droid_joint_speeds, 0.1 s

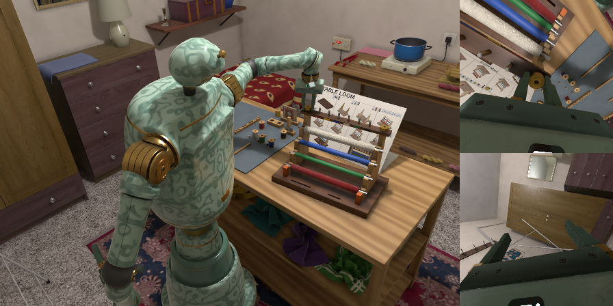R joints 1 38 -108 54 -83 109 -144, -229 -271 786, -80 45 40, -14 51 -85, 110. L joints -54 74 75 116 139 -134 158, 290 525 1069, 0 -1 -100, -99 -12 0, 27. Torso joints 347. Base. Camera 627 -808 1767, -40 73 -56, 90 44 -7

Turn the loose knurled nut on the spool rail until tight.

[0.00, 0.00, 0.00, 0.00, 0.00, 0.00, 0.00, 0.00, 0.28, -0.02, -0.21, 0.00, 0.08, -0.18, -1.49, 1.00, 0.000, 0.000, 0.000, 0.00]
